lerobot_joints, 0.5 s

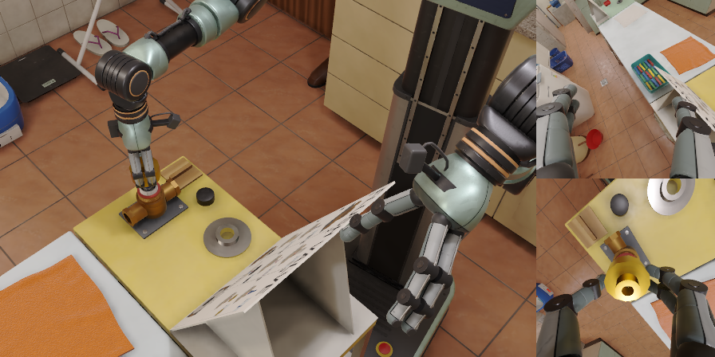R joints 3 27 92 28 -95 -48, 434 -392 141, 0 1 -100, 66 75 1, 49, tips 0 -32 144, 12 34 146, -12 33 146. L joints 26 -7 123 10 -103 49, 590 152 485, 70 -28 -66, -60 -72 -34, 126, tips 0 75 145, 12 -74 147, -12 -74 147. Torso joints 931. Base. Camera 938 245 1036, -53 -36 -77, -57 82 1
{"right_j1.pos": 2.9, "right_j2.pos": 27.1, "right_j3.pos": 92.1, "right_j4.pos": 27.5, "right_j5.pos": -94.5, "right_j6.pos": -47.6, "right_grip.pos": 39, "right_thumb_x.pos": 0.0, "right_thumb_y.pos": -32.2, "right_thumb_z.pos": 144.4, "right_index_x.pos": 11.5, "right_index_y.pos": 34.3, "right_index_z.pos": 146.4, "right_middle_x.pos": -11.5, "right_middle_y.pos": 33.4, "right_middle_z.pos": 146.2, "left_j1.pos": 25.6, "left_j2.pos": -6.7, "left_j3.pos": 123.4, "left_j4.pos": 10.0, "left_j5.pos": -102.6, "left_j6.pos": 48.6, "left_grip.pos": 100, "left_thumb_x.pos": 0.0, "left_thumb_y.pos": 75.1, "left_thumb_z.pos": 145.4, "left_index_x.pos": 11.5, "left_index_y.pos": -74.1, "left_index_z.pos": 146.5, "left_middle_x.pos": -11.5, "left_middle_y.pos": -74.1, "left_middle_z.pos": 146.5, "t1.pos": 931.1, "forward.pos": 0.0, "left.pos": 0.0, "turn_left.pos": 0.0}

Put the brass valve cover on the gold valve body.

{"right_j1.pos": 2.9, "right_j2.pos": 26.2, "right_j3.pos": 90.2, "right_j4.pos": 26.5, "right_j5.pos": -92.8, "right_j6.pos": -48.5, "right_grip.pos": 27, "right_thumb_x.pos": 0.0, "right_thumb_y.pos": 2.0, "right_thumb_z.pos": 130.8, "right_index_x.pos": 11.5, "right_index_y.pos": 5.3, "right_index_z.pos": 138.5, "right_middle_x.pos": -11.5, "right_middle_y.pos": 5.5, "right_middle_z.pos": 138.3, "left_j1.pos": 25.6, "left_j2.pos": -6.6, "left_j3.pos": 123.5, "left_j4.pos": 10.1, "left_j5.pos": -102.6, "left_j6.pos": 48.6, "left_grip.pos": 100, "left_thumb_x.pos": 0.0, "left_thumb_y.pos": 75.2, "left_thumb_z.pos": 145.4, "left_index_x.pos": 11.5, "left_index_y.pos": -74.1, "left_index_z.pos": 146.5, "left_middle_x.pos": -11.5, "left_middle_y.pos": -74.1, "left_middle_z.pos": 146.5, "t1.pos": 931.2, "forward.pos": -0.2, "left.pos": 0.0, "turn_left.pos": 0.0}
